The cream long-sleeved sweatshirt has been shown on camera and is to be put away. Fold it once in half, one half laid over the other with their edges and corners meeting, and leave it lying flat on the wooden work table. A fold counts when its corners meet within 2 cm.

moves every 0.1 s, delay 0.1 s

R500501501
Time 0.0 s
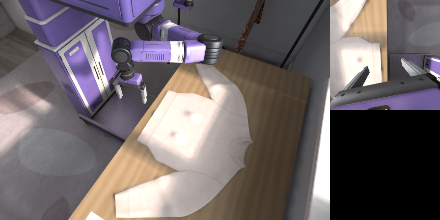C555 R459695403503600494404505529110e540638421

R500499501
R499493500e500491500
R499486500e499483500
R500480501e499478500
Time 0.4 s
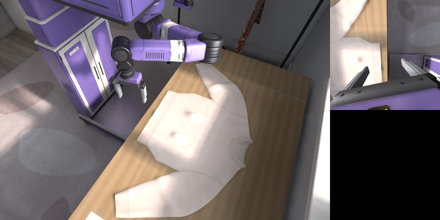C555 R459692403503600494404505529110e540637421

R500475501e500475501
R500477500e500476501
R500481500e500478500
R500480501e500478500
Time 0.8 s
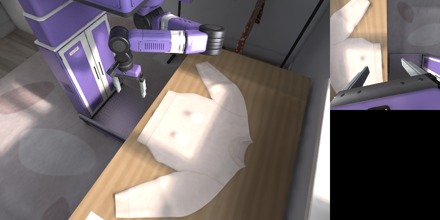C555 R459682403503600494404505529110e540627421

R499478501e499476500
R499480500e499477500
R500483500e500479500
R500481501e500478500
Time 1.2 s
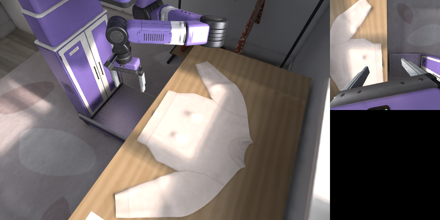C555 R459673403503600494404505529110e540618421

R500479501e500476500
R500482501e500477500
R500489500e500483500
R499495500
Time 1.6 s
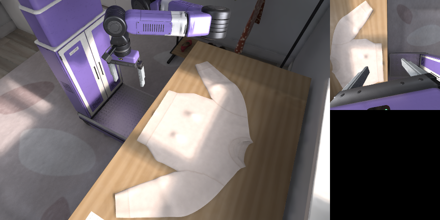C555 R459664403503600494404505529110e540608421

R499499501
hold
hold
hold
R510507501499496499500
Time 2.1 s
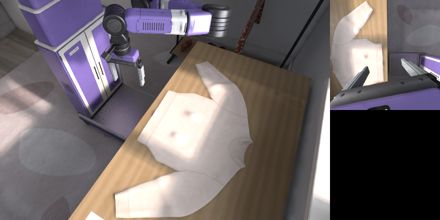C555 R459664403503600494404505529110e540607421

R521514501498492498495
R532521502497489498500
R540525502496486497493
R545528502496484496500e528508531
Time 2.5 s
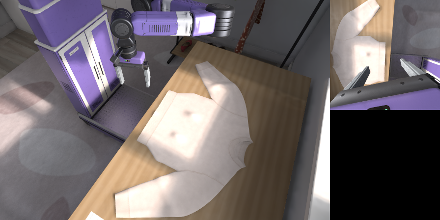C555 R467669403506600492402507519105e546610426

R547529501496483496497e526508533
R547529502495483496500e524510534
R547529503495483496497
R547528504496483496500
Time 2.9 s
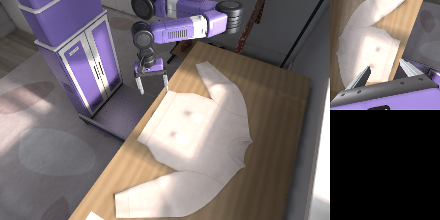C555 R488682403514598488401513493099e558615440

R546527505496483496497
R546526507495483495500
R545525509495483495497
R544524510496483496500
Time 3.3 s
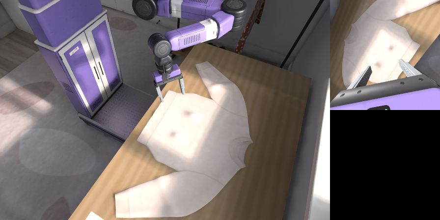C555 R508693405522596486407517467093e567622456

R544523511496483496497
R544522512495482495500e509506534
R544521514495482495500
R543520515496483496500
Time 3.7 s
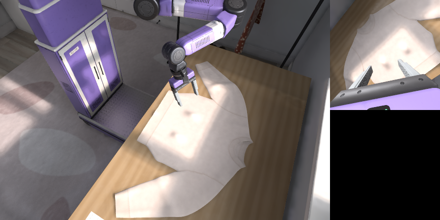C555 R528704409531594487420519443087e572628471

R542519517496483496495
R542518518495483496500
R541517519495483496497
R541517520496483496500
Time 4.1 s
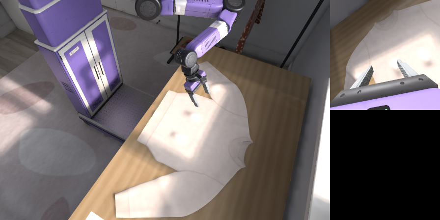C555 R547712416539591490439518423082e574633487

R540516521496483495500
R540515523496483495500
R539514524496483496495
R539513525495483496500
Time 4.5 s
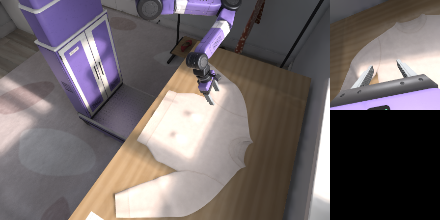C555 R566719425547588496463516409079e573637500

R539512526495483496500
R538512527496483496500
R537511528496483496495
R537510529496483495500
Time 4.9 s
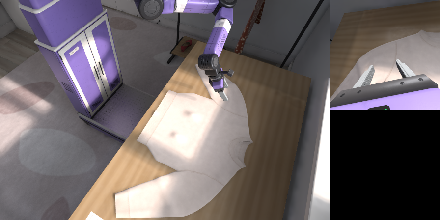C555 R583724436551586503488510401074e571641512

R537510530496483495500
R535510529496484496500
R532508526496486497497
R524506520497489497500
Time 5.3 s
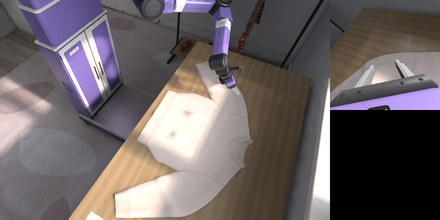C555 R598728447554583510511505401069e567645521

R516504513498492498500
R508502506499496499500
R502501502
hold
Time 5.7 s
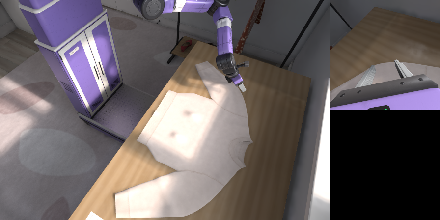C555 R608730455555582515527500404066e566647525

hold
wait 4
R499501499
hold
hold
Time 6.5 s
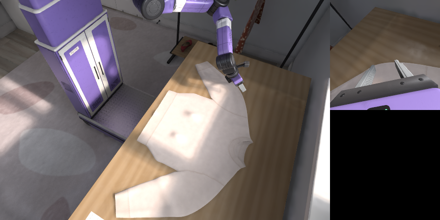C555 R608731455555582515527500404066e566647525

R499500500
R500504501
R502512502
R504520502
R505526503500499499500
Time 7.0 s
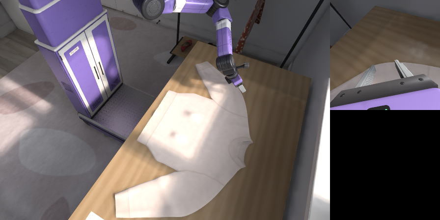C555 R609733456555582515527500404066e566648525

R505528504
R504526503500500500500
R502522501e499506497
R500517500
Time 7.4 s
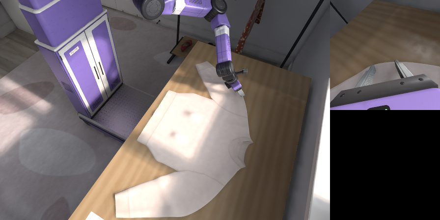C555 R611745457555582516527500404066e564655523

R499511500
hold
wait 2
R501503497500500500490
R501504493500500500490
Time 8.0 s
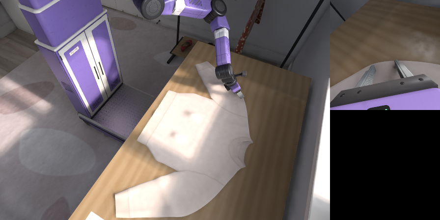C555 R611749457555582516527500404066e564657522

R501504492499500500490
R501503491499500500490
R502503491499500500490
R502504491499500500490
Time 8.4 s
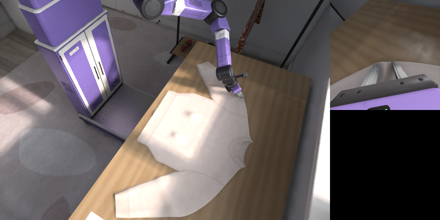C555 R612749454556581516528500404046e565657519

R501504492499500501490
R501504492499501501490
R500504493500501500490
R500503494500500500490
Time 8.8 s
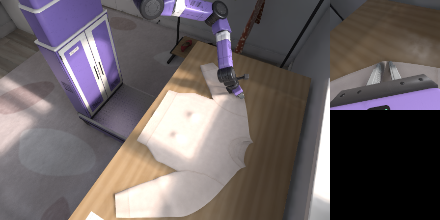C555 R613749452555582516528500404027e565658517

R500504496499500500490
R499504498499500500491
R499503499499500501493
R499504499499500501493
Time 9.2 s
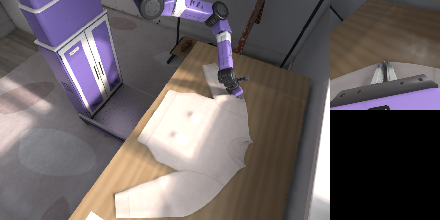C555 R613749450556581516528500404013e566658515

R499504500500500500495
R499504500500500500495
R499502500500500500495
R498493497500501499500
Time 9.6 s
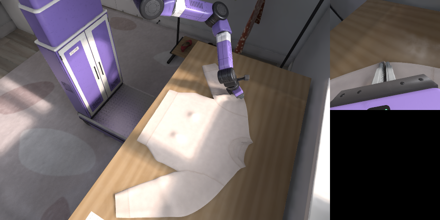C555 R613749450556582516528500404009e566658515

R497481493501503498500
R497465490501504497500
R496454486501505495500
R494450483502506494500
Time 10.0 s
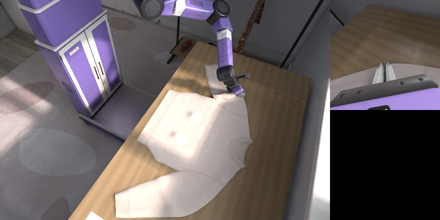C555 R612740447558580514524499403008e567654516

R492449481502507494500
R489450478502507493500e509469489
R486452475502508492500
R484454472502509491500
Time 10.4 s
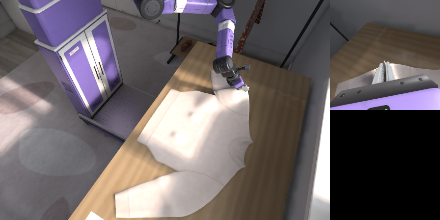C555 R609718439567574509514499401008e570642513

R483457469501509491500
R482459466501509491500
R481461463500509491500
R480463461500511492500
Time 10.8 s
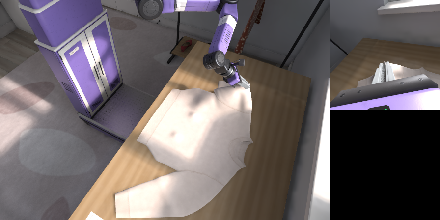C555 R601699426577564501501500400008e573633504

R481465459500512493500
R480468457499512493500
R479472455499512493500
R478476453499513494500e498483467
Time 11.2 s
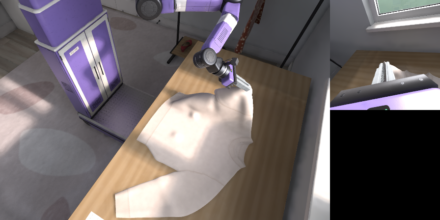C555 R592683408582555487485500401008e574626490

R478478451499513496500
R478482449499512497500
R478487448499512498500
R477492448499513498500
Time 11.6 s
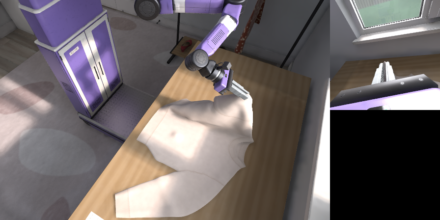C555 R583673387582549472468500405008e572621475

R476496448499513498500
R476502448500512500500
R476507448500512501500e490500469
R477513449501512502500
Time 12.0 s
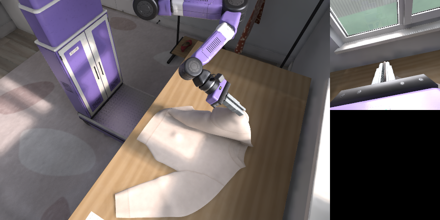C555 R572671364577548458452500412008e569621460

R477518451501512503500
R477523453502512503500
R478526454502512503500
R479530456502512504500
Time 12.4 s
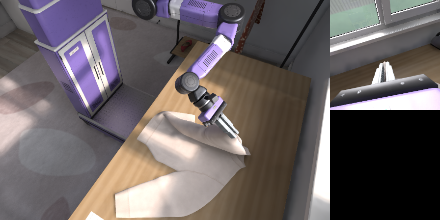C555 R562678343567552447438500421008e563625447

R479534459503512504500
R480537462504512504500e487514480
R481540464504511504500e485514479
R482543467504511504500
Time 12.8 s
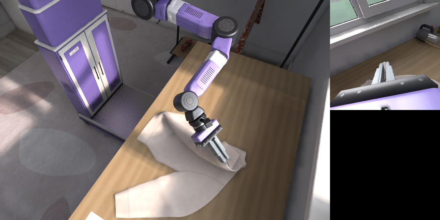C555 R553693324555558440426501433008e556632436

R482546471505511505500
R483548474506510505500
R484550477507510505500
R485551481507510505500
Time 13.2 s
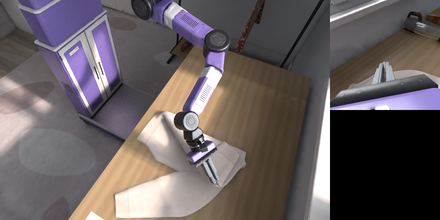C555 R545712310542566438417500444008e548641427

R487550484507510505500
R489547488507508505500
R491543491506507504500
R493535494505505503500
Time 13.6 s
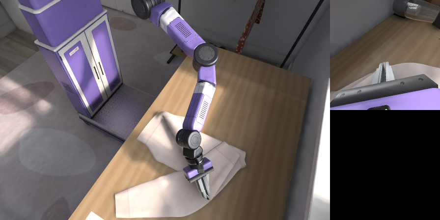C555 R539733303529576441410500456008e537651420

R495525497504504502500e484508491
R498513499e492502495
hold
R500502501
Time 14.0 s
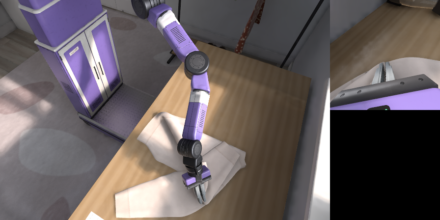C555 R536744301524580444408500461008e530656416

hold
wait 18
R500501500500500500526
hold
hold
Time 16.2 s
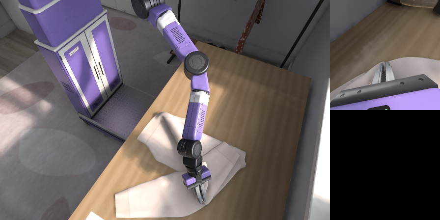C555 R537744301524580445408500461010e529656416

hold
hold
hold
R500496501500500500505
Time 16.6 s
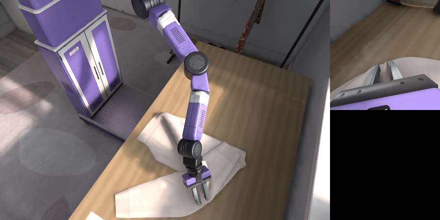C555 R537745301524580445408500461034e529656416

R500486501
R500475501500500500508
R500465503
R499463511500500500503
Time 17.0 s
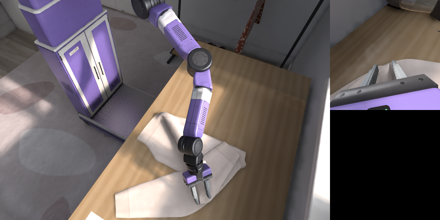C555 R537737301524580445408500461047e532653416

R497471527e532473521
R495483541501500501500
R495493549502500501500
R494499553502500501500
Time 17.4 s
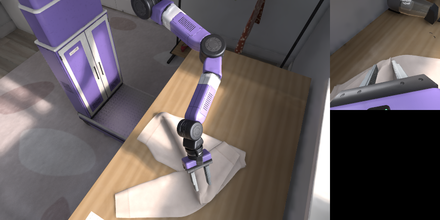C555 R535725314523580445408500461050e545643425

R493501554502500501500
R494501554
R494502554502500501500e522492534
R494502554
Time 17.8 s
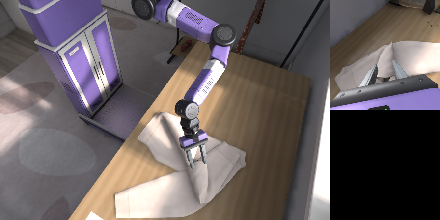C555 R534725334523581446408500461050e558641440

R494501554502500501500
R494502555502500501500
R494501554502500501500
R493501554502500501500
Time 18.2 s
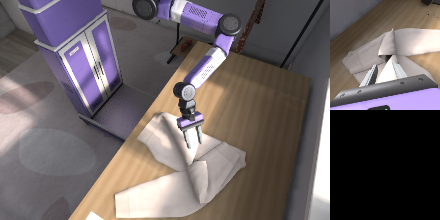C555 R531725361522583448408500461050e566639455

R493501554502500501500
R494502552
R495502549502500500500
R495502543
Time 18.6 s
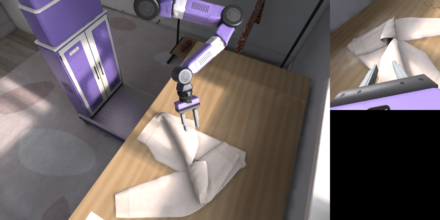C555 R529725384521584449408500461050e571639472

R496501532
R497501520501500501500
R498501509
hold
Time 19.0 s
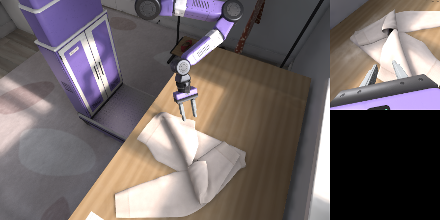C555 R528725396520585451408500461050e573638483

R499501500
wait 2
R504509505500498501500
R509517511500495502500
R513525516501493503500
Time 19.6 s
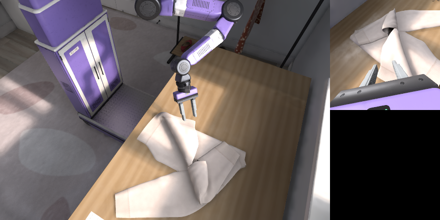C555 R529726397520585451408499460050e573639484

R515529517501492503500
R512530515500494503500
R508528510500496502500
R504525505
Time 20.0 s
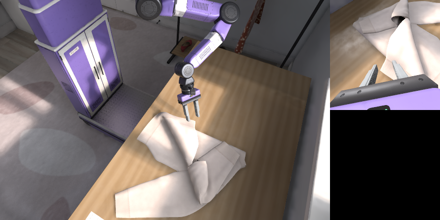C555 R535736403522586454413496452050e572646493

R500521502
R500518501
R500516500
R499510500
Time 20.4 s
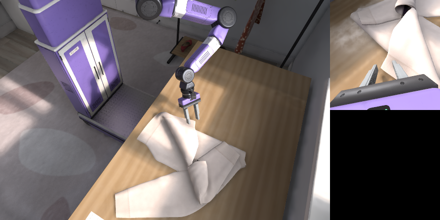C555 R536747405522586455414495449050e571652494

R499504501500500500497
hold
hold
R500503500501500500497
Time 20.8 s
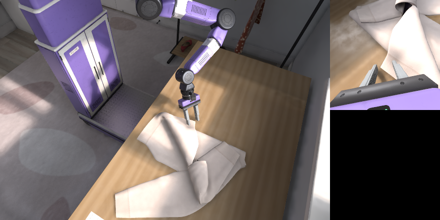C555 R536749405521586454414494449050e570654495

hold
R499502501
R500502501
hold
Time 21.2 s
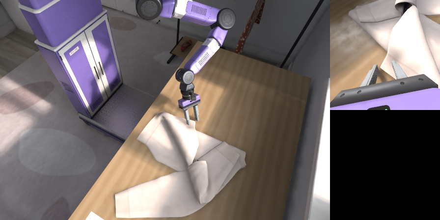C555 R536749405521586454414494449047e570654495

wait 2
R498503500500500500491
R496503498500500500482
R495503497500500500500
R496503498500500501490
R495503497
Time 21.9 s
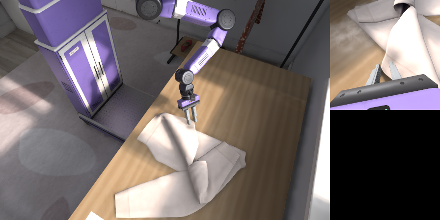C555 R535749404520586454414493450029e570655494

R495503497500500500490
R494503497500500500500
R496503498500500500494
R496503498500500500494
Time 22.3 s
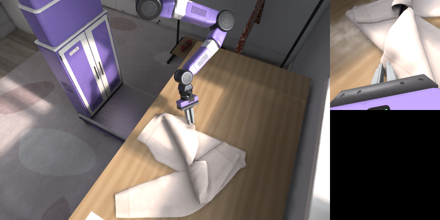C555 R533749403519586453414492450011e570656494

hold
hold
hold
R499503500501500500490
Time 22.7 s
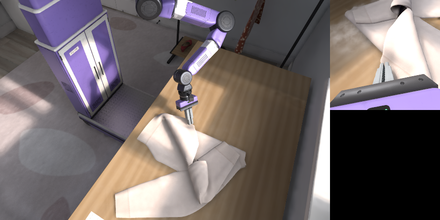C555 R532749402519586452414491450004e569656493

hold
hold
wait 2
R497494499502500499500
R493482498503501499500
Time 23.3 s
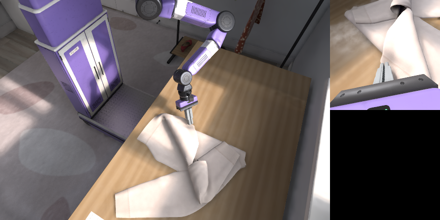C555 R532749402519586453414491450003e569656493

R490469496503501498500
R488461495504501498500
R484458493505501498500
R478459491506502497500
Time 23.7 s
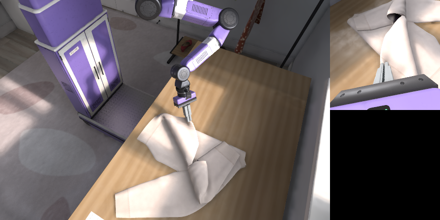C555 R528737401521588456413496450002e572648485

R470465488507502496500
R463472486507502496500
R458477484508502495500
R457481483508501495500
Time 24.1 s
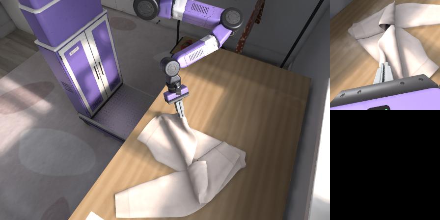C555 R516721396524590464412505453002e569639464

R455489482508501494500
R455498482508501493500
R456508483508502492500
R458515484507502492500e447495441
